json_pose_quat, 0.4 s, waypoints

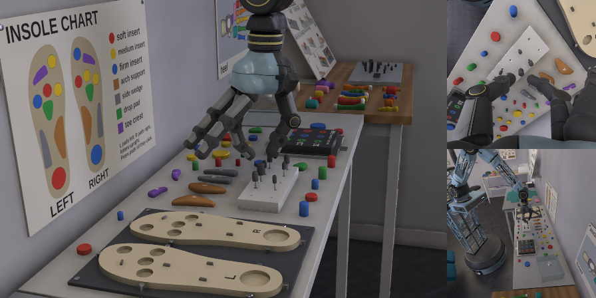R 720 45 886, 3 5 -100, 47 88 6, 22, tips 0 -24 176, 30 124 157, 0 22 178, -30 125 157. Base. Camera 154 814 1210, 61 -72 -32, -77 -64 -3
{"arm": {"position": [0.720, 0.045, 0.886], "rotation": [0.006, 0.244, 0.969, 0.028], "gripper": 0.022, "thumb": [0.000, -0.024, 0.176], "index": [0.030, 0.124, 0.157], "middle": [0.000, 0.022, 0.178], "ring": [-0.030, 0.125, 0.157]}, "base": [0.000, 0.000, 0.000]}

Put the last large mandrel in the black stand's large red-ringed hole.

{"arm": {"position": [0.720, 0.045, 0.869], "gripper": 0.016, "thumb": [0.000, -0.020, 0.176], "middle": [0.000, 0.018, 0.178], "ring": [-0.030, 0.124, 0.158]}}
